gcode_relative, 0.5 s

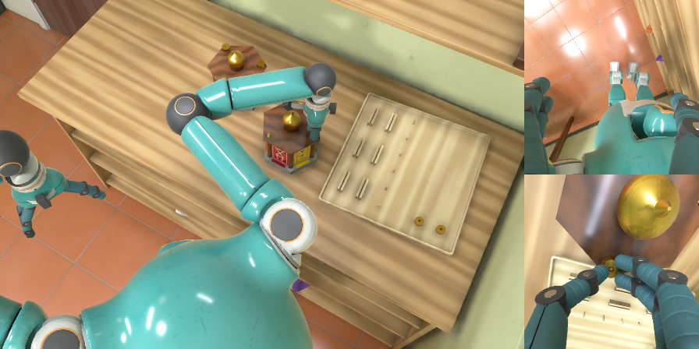R 329 -461 155, 4 -3 -100, 84 -54 5, 6, tips 0 -12 146, 12 12 147, -12 11 147. L 300 147 376, 0 0 -100, 0 -100 0, 126, tips 0 75 145, 12 -74 147, -12 -74 147. Base. Camera -225 -51 1257, 41 -19 -89, -47 -88 -3

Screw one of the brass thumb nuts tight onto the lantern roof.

T1 G91 G1 X1.0 Y-0.4 Z-0.2 A-0.3 B-0.4 C-50.7 S8.2
T1 M100 (middle) 0.0 1.3 0.1
